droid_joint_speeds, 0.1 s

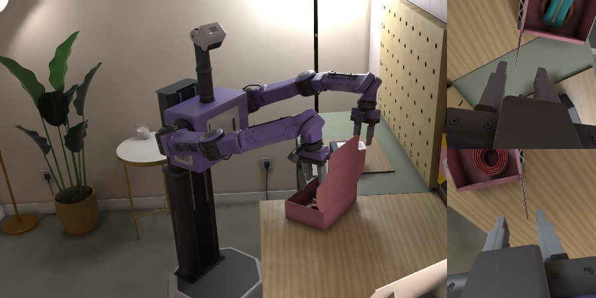R joints 102 15 101 39 -37 -130 -16, 652 -152 239, 0 17 -99, 100 0 0, 38. L joints 112 19 74 42 -21 -118 -27, 650 181 238, 0 -17 -99, -100 0 0, 38. Torso joints 663. Base. Camera 1441 -1451 1063, -61 67 -42, 76 64 -8

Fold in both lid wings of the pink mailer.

[-0.10, 0.07, -0.01, 0.17, -0.10, 0.15, -0.02, 0.60, -0.05, 0.06, -0.02, 0.15, -0.11, 0.17, -0.04, 0.59, -0.001, 0.000, 0.000, 0.00]
